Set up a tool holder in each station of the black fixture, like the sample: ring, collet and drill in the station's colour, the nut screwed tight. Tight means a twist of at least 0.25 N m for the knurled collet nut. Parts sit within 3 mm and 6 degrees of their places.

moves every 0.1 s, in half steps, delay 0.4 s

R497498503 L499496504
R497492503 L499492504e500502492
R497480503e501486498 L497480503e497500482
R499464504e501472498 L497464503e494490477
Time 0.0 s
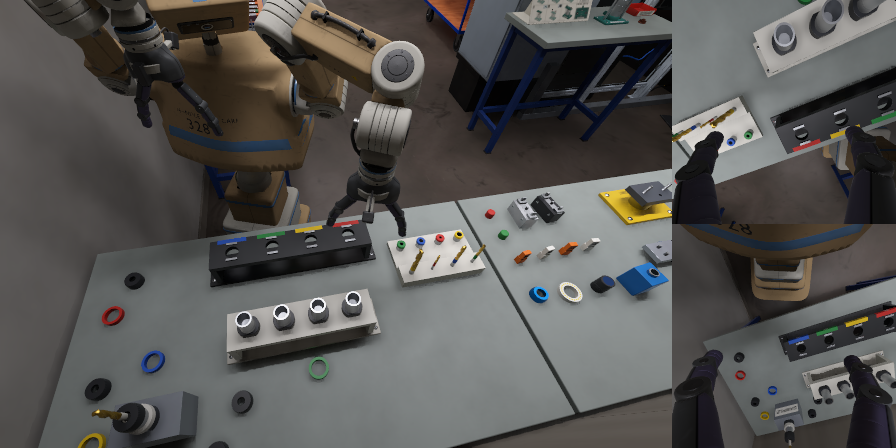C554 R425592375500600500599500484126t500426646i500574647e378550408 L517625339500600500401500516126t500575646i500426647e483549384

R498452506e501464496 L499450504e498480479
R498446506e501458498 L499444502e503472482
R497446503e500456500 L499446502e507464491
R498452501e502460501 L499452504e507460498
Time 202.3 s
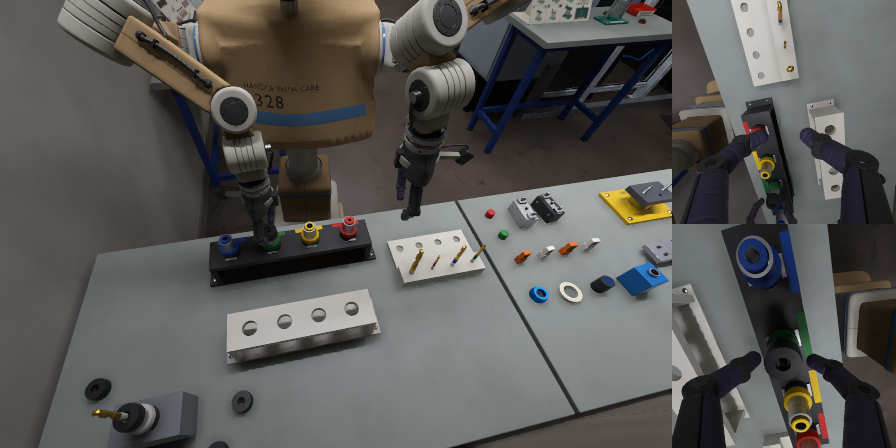C554 R462647351500600500489500599048t500467646i500532646e419545372 L534613343500600500504500400033t500525646i500475647e564535391

R497496503500396500500
R498498501501394498500e499502498
R499498502498394499500e499504496
R499498502498394499500e499506496
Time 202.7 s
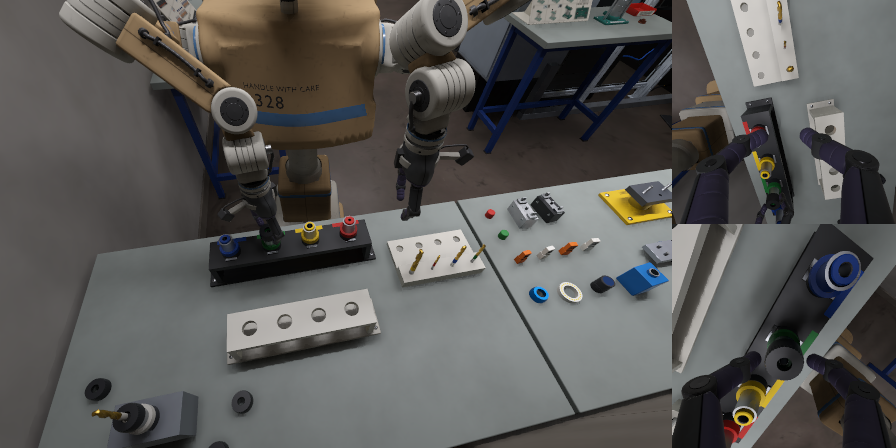C554 R462647351500600500422500563048t500467646i500532646e420544373 L535613343500600500504500400033t500525646i500475647e564535391

R499498504500392500500
R497498503500394500500e502502501
R497496503500396500500e497506495
R498496501500394500500
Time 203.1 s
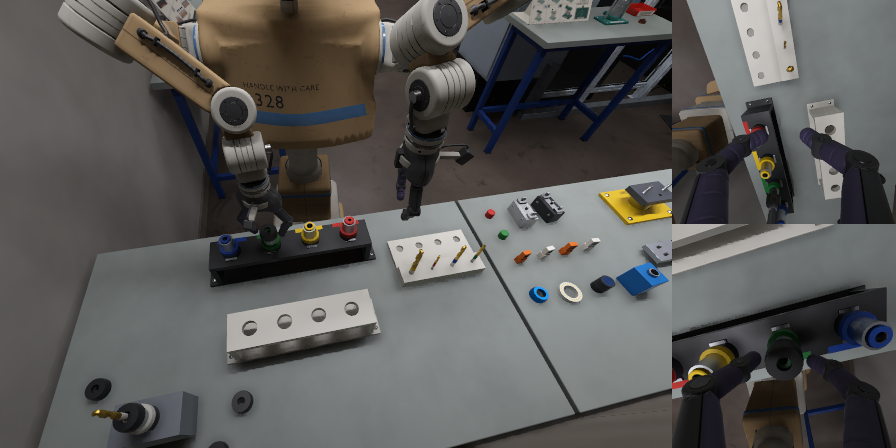C554 R462647351500600499400500499048t500467646i500532646e419544372 L534613343500600500504500400033t500525646i500475647e564535391

R499498502500396500500
R499498502500394500500
R499496502500418500500
R498498501500460500500
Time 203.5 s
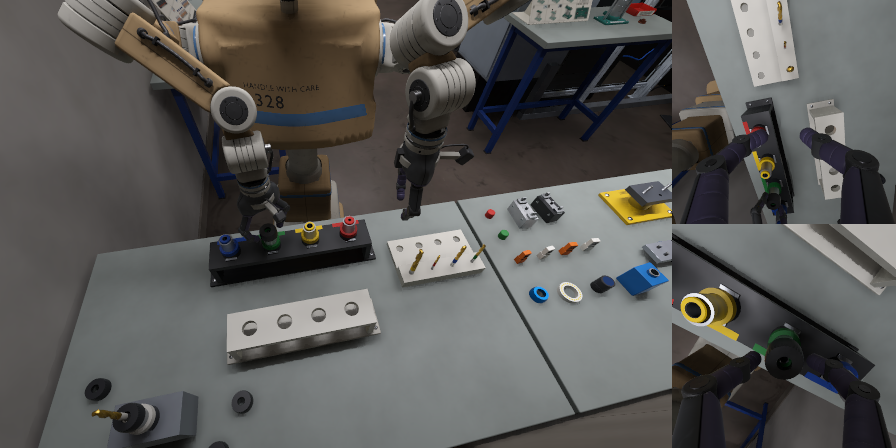C554 R462647351500600500430500429048t500467646i500532646e419544373 L535613343500600500504500400033t500525646i500475647e564535391

hold
hold
Rt500505500i500495500
R499496504
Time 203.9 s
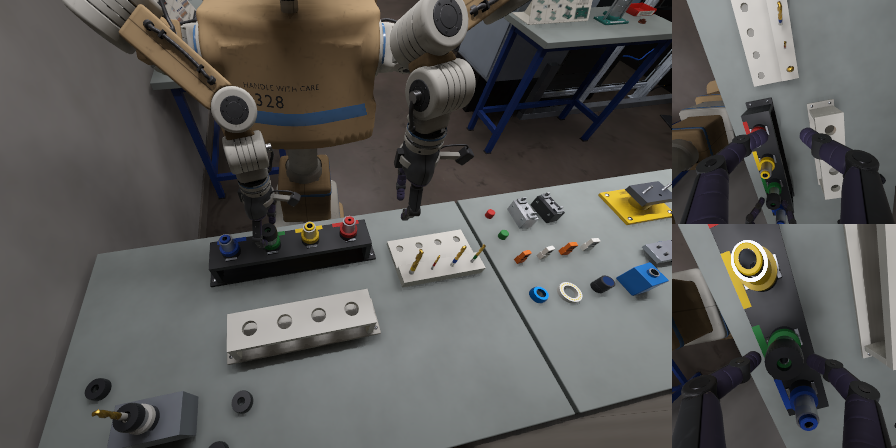C554 R462647351500600500489500401048t500467646i500532646e422542375 L535613343500600500504500400033t500525646i500475647e564535391

Rt500505500
Rt500505500i500496500
Rt500501500i500499500
Rt500506498i500491498
Rt500510497i500484496
